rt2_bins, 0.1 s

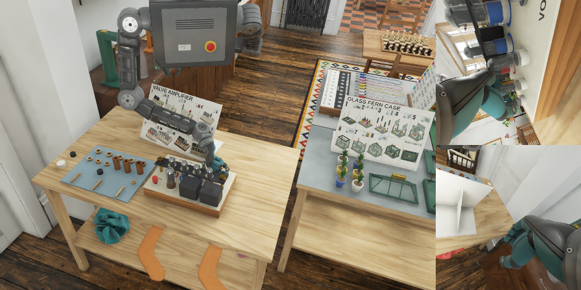R 378 76 1054, 0 -1 -100, -17 99 -1, 34, tips 15 22 125, 24 72 126, 7 71 126, -10 40 66. L -310 -106 915, -46 -78 -43, 86 -51 0, 5, tips 19 -31 124, 16 -59 125, 6 -45 63, -10 -43 56. Base. Camera -1348 141 1936, 76 -15 -63, -17 -98 3

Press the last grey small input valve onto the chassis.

0 128 128 128 128 128 128 165 128 128 128 128 128 128 128 128 128 128 128 128 128 128 127 128 128 128 255 128 128 128 128 128 128 128 128 128 128 128 128 128 128 128
